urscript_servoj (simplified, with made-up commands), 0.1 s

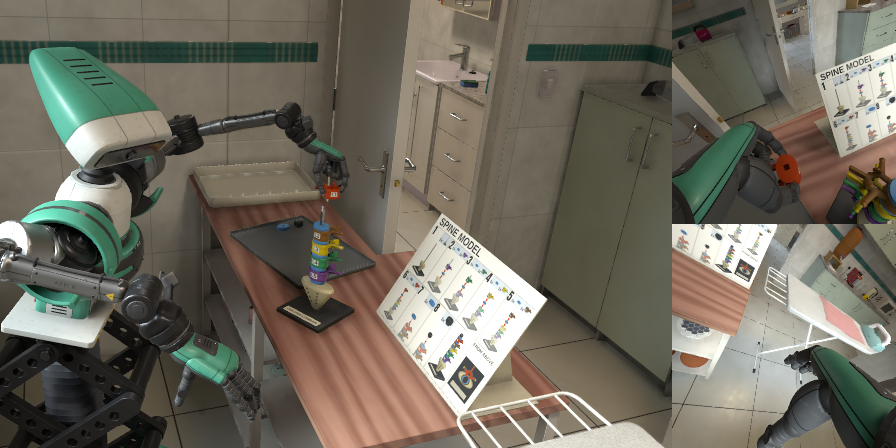R joints 55 133 -49 126 115 -40 2, 370 -456 227, 0 0 -100, 100 0 0, 96, tips 15 -12 123, 21 106 124, 4 106 125, -13 107 122, -28 104 102. L joints 107 78 -78 103 82 -69 53, 563 344 290, 12 -34 -93, -94 -33 0, 24, tips 15 -20 124, 15 -73 125, 7 -45 63, -10 -43 56, -22 -42 51. Torso joints 209. Base. Camera 495 -1348 958, 5 91 -41, 100 -2 7
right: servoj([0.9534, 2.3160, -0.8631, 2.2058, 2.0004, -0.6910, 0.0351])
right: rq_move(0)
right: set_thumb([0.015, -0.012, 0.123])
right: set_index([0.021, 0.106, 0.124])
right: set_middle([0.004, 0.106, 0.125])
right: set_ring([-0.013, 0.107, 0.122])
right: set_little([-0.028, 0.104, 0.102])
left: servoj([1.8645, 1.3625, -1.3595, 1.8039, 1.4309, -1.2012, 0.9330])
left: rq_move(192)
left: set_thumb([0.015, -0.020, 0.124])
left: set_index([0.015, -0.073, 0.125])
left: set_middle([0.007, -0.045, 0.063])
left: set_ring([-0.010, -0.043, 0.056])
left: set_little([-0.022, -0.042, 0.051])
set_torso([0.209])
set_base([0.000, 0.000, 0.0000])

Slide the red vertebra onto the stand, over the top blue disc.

left: servoj([1.8387, 1.2458, -1.2546, 1.6664, 1.6439, -1.2428, 0.5982])
left: rq_move(232)
left: set_thumb([0.016, -0.037, 0.120])
left: set_index([0.017, -0.055, 0.121])
left: set_ring([-0.011, -0.043, 0.055])
left: set_little([-0.021, -0.041, 0.051])
set_base([0.000, 0.000, -0.0002])
